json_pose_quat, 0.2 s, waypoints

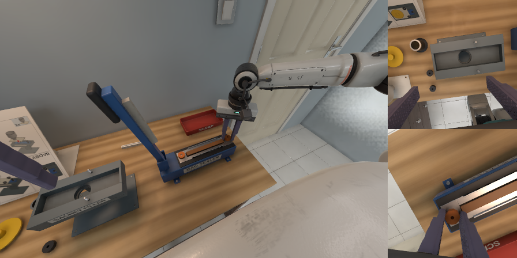R 405 -307 94, 0 0 -100, 57 82 0, 27. L 340 249 272, 0 0 -100, 0 -100 0, 128. Base. Head -24 47. Camera 143 -33 518, 62 -28 -73, -41 -91 0
{"right": {"position": [0.405, -0.307, 0.094], "rotation": [0.000, -0.297, -0.955, 0.000], "gripper": 0.027}, "left": {"position": [0.340, 0.249, 0.272], "rotation": [0.000, -1.000, 0.000, 0.000], "gripper": 0.128}, "base": [0.000, 0.000, 0.000], "head": [-0.418, 0.822]}

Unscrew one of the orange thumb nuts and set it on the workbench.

{"right": {"position": [0.405, -0.306, 0.097], "rotation": [0.000, -0.066, -0.998, 0.000], "gripper": 0.000}, "left": {"position": [0.340, 0.250, 0.272]}, "head": [-0.420, 0.820]}
